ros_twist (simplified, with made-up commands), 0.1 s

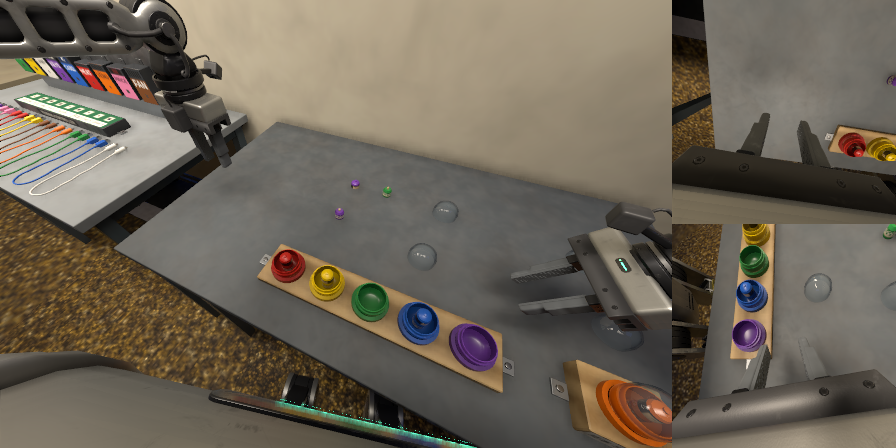R 301 -250 99, 3 57 -82, 100 -6 0, 40. L 469 330 157, 0 0 -100, -30 -95 0, 40. Base. Head 10 51. Camera 115 13 430, 62 11 -77, 18 -98 0

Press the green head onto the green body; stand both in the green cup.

right_twist: {linear: {x: 0.078, y: -0.235, z: -0.031}, angular: {x: -0.45, y: 0.08, z: -0.57}}
right_gripper: {position: 0.040}
left_twist: {linear: {x: 0.000, y: 0.000, z: 0.000}, angular: {x: 0.00, y: 0.00, z: 0.00}}
left_gripper: {position: 0.040}
cmd_vel: {linear: {x: 0.000, y: 0.000}, angular: {z: 0.00}}
head: {pan: 0.00, tilt: 0.00}
